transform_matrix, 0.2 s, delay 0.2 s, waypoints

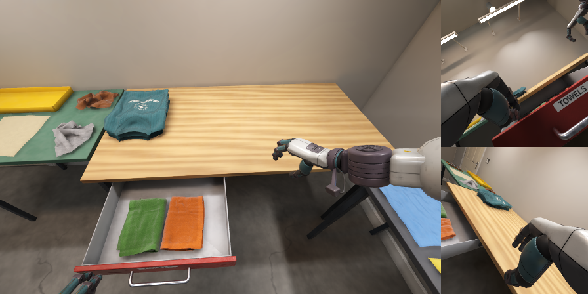R 542 -232 965, 23 17 -96, 78 55 29, 59, tips 21 18 153, 30 98 154, 5 98 154. L 215 373 830, 77 -9 -64, -63 8 -77, 0, tips 21 -50 152, 30 -65 155, 6 -63 154. Base. Head 0 49. Camera 161 0 1496, 66 0 -75, 0 -100 0
right matrix: -0.578 0.782 0.235 0.542 0.816 0.554 0.166 -0.232 -0.001 0.287 -0.958 0.965; gripper: 0.059; thumb: 0.021 0.018 0.153; index: 0.030 0.098 0.154; middle: 0.005 0.098 0.154
left matrix: -0.120 -0.631 0.766 0.215 -0.993 0.082 -0.089 0.373 -0.007 -0.771 -0.636 0.830; gripper: 0.000; thumb: 0.021 -0.050 0.152; index: 0.030 -0.065 0.155; middle: 0.006 -0.063 0.154
base: 0.000 0.000 0.000
head: 0.000 0.851

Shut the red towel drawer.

right matrix: -0.475 0.839 0.265 0.543 0.880 0.454 0.140 -0.287 -0.003 0.300 -0.954 0.967; gripper: 0.060
left matrix: -0.006 -0.574 0.819 0.197 -1.000 -0.001 -0.008 0.375 0.006 -0.819 -0.574 0.806; thumb: 0.021 -0.053 0.152; index: 0.030 -0.062 0.154
head: -0.007 0.851
